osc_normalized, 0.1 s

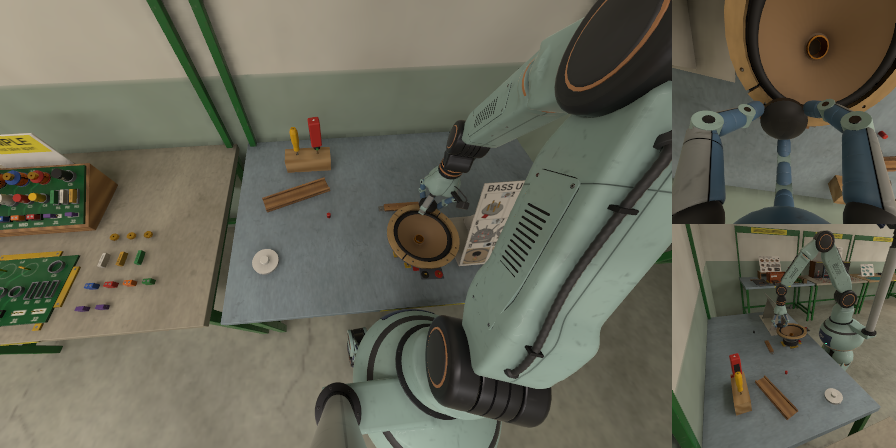R 405 -132 158, 0 -1 -100, 29 96 -1, 51, tips 0 -34 146, 29 17 146, -29 17 146. Base. Camera 34 203 751, 48 -5 -87, -10 -99 0

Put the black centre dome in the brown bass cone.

[-0.106, 0.058, -0.024, 0.000, 0.000, 0.000, 0.49, 0.000, 0.000, 0.000, 0.000, 0.000, 0.000, 0.000, 0.000, 0.000, 0.000, 0.000, 0.000]
